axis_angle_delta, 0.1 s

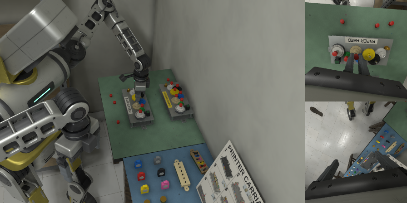R 379 -140 437, 0 0 -100, 0 100 0, 110. L 215 449 98, -7 -5 -100, -53 84 0, 14. Base. Camera 733 -484 1129, -30 64 -70, 88 47 5

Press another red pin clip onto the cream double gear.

right position: 0.0 0.0 0.0
left position: 0.1 -0.1 -0.8; gripper: 0.0
base: 0.0 0.0 0.0
